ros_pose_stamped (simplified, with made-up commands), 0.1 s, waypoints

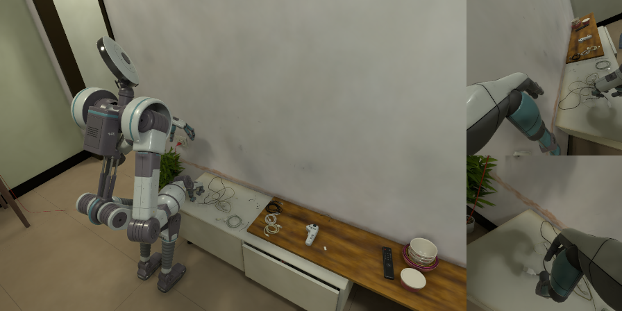R 336 -155 484, 0 0 -100, 100 0 0, 15, tips 24 34 133, 26 83 135, 8 54 93. L 509 47 791, 0 -1 -100, -53 85 -1, 119, tips 21 13 152, 30 -130 154, 6 -130 154. Camera -727 -1204 1769, 68 47 -56, 52 -85 -9
right_pose: {position: {x: 0.3362, y: -0.1549, z: 0.4841}, orientation: {x: 0.707, y: 0.707, z: -0.002, w: 0.001}}
right_gripper: {position: 0.0146}
right_thumb: {thumb_x: 0.0243, thumb_y: 0.0335, thumb_z: 0.1333}
right_index: {index_x: 0.0256, index_y: 0.0827, index_z: 0.1353}
right_middle: {middle_x: 0.0084, middle_y: 0.0544, middle_z: 0.0928}
left_pose: {position: {x: 0.5087, y: 0.0475, z: 0.7907}, orientation: {x: 0.276, y: -0.961, z: 0.004, w: 0.001}}
left_gripper: {position: 0.1190}
left_thumb: {thumb_x: 0.0214, thumb_y: 0.0135, thumb_z: 0.1519}
left_index: {index_x: 0.0299, index_y: -0.1296, index_z: 0.1536}
left_middle: {middle_x: 0.0058, middle_y: -0.1301, middle_z: 0.1545}

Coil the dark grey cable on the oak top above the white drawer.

right_pose: {position: {x: 0.3333, y: -0.1472, z: 0.4766}, orientation: {x: 0.707, y: 0.707, z: 0.000, w: 0.000}}
right_gripper: {position: 0.0145}
right_thumb: {thumb_x: 0.0244, thumb_y: 0.0332, thumb_z: 0.1333}
right_index: {index_x: 0.0258, index_y: 0.0833, index_z: 0.1349}
right_middle: {middle_x: 0.0084, middle_y: 0.0545, middle_z: 0.0933}
left_pose: {position: {x: 0.5087, y: 0.0473, z: 0.7901}, orientation: {x: 0.279, y: -0.960, z: 0.004, w: 0.000}}
